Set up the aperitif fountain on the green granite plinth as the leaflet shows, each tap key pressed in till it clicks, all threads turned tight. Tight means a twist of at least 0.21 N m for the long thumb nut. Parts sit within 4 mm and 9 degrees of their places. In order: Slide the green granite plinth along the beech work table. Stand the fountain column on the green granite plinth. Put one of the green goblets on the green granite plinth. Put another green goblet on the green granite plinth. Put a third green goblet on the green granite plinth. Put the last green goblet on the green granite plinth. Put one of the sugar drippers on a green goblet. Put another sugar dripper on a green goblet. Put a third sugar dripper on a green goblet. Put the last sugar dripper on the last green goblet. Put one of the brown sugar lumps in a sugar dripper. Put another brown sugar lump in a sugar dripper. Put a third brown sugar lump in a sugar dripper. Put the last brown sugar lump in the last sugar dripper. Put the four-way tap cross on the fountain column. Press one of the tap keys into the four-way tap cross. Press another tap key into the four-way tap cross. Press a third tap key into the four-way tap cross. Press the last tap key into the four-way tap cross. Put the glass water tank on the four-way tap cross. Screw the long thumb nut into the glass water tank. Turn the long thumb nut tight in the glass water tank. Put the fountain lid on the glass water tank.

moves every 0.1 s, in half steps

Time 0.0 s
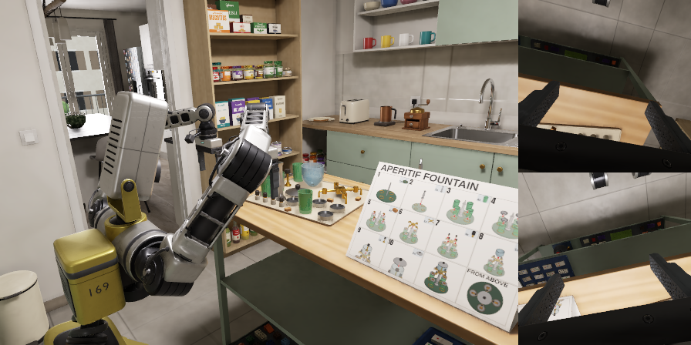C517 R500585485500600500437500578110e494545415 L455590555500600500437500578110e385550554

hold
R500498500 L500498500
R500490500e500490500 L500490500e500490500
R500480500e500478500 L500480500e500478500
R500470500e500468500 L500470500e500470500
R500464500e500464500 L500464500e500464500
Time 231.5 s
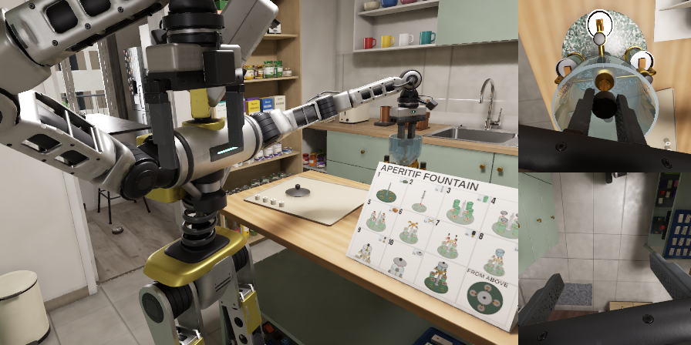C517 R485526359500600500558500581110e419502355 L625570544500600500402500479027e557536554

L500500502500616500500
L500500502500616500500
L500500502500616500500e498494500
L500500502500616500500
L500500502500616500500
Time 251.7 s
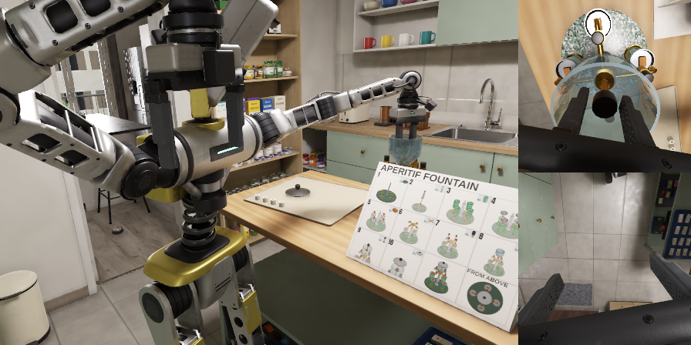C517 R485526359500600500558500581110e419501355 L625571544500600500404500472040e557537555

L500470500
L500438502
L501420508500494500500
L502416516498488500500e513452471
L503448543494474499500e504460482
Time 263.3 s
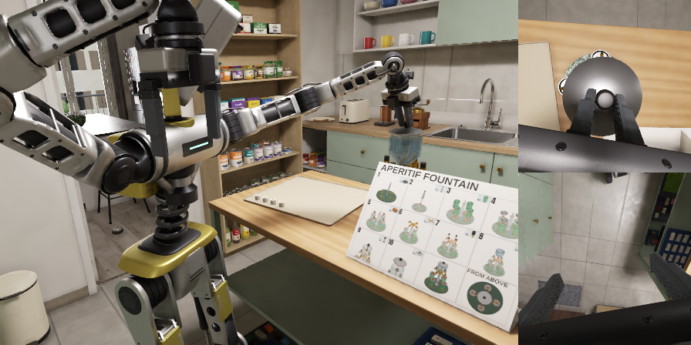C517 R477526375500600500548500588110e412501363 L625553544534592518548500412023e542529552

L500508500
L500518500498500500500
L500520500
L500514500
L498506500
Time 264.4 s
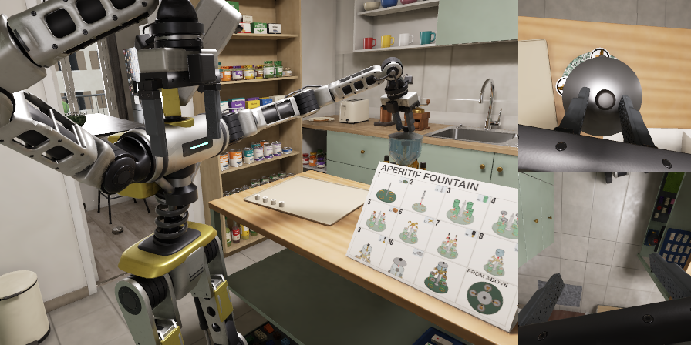C517 R477526375500600500548500588110e412501363 L625557544534592518548499412038e541531554

L500474500
L499448498
L481440483
L460450468
L440478451
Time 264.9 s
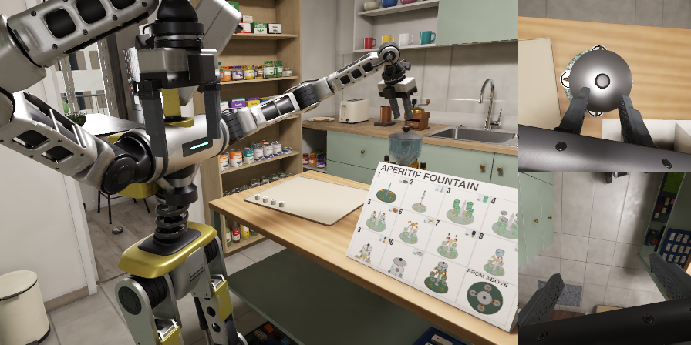C517 R477526375500600500548500588110e412501363 L619545539534592517548499412038e541527553

L422504438500500500515
L415518432
L413520432500500502522
L415518432e490508518
L419518435500500502531e494500509
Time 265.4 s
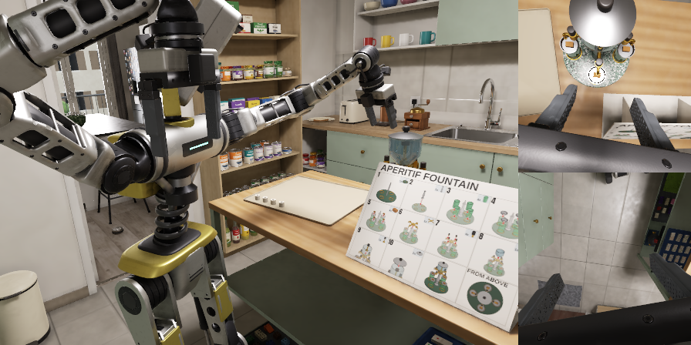C517 R477526375500600500548500588110e412502363 L598548522535592518548499412069e537531561

L436514448e498494501
L455510465e498490500
L476506480e498492500
hold
hold
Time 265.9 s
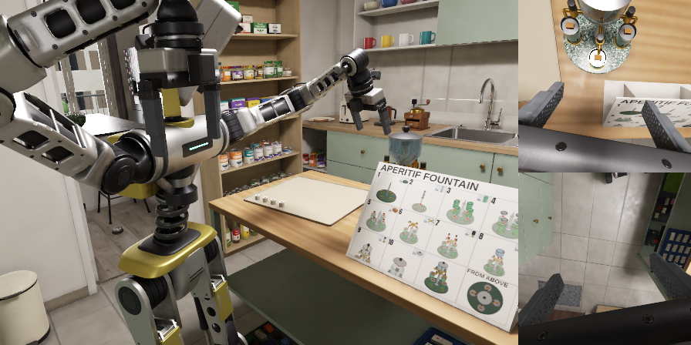C517 R477526375500600500548500588110e412502363 L588550514534592518548499412100e536529561

hold
hold
hold
hold
hold
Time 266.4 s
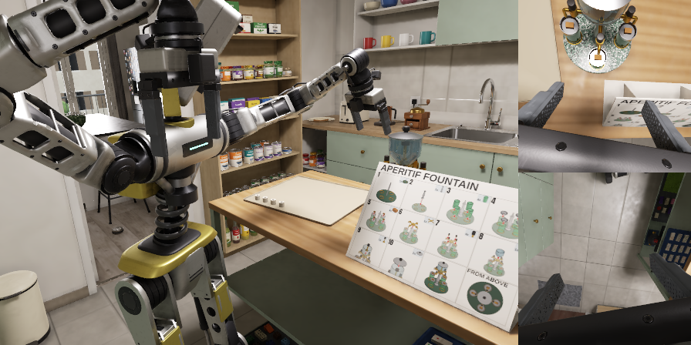C517 R477526375500600500548500588110e412502363 L588550514534592518548499412100e536529561

hold
hold
hold
hold
hold
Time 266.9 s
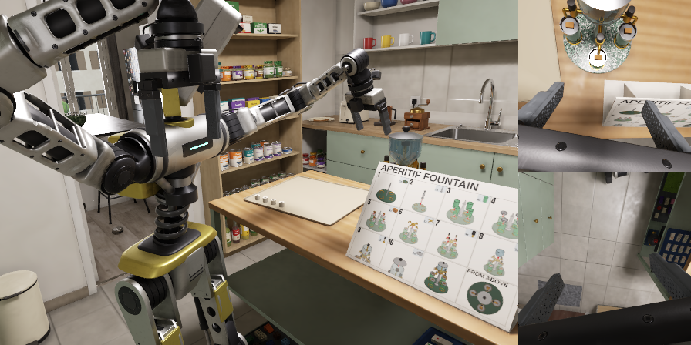C517 R477526375500600500548500588110e412502363 L588550514534592518548499412100e536529561

done
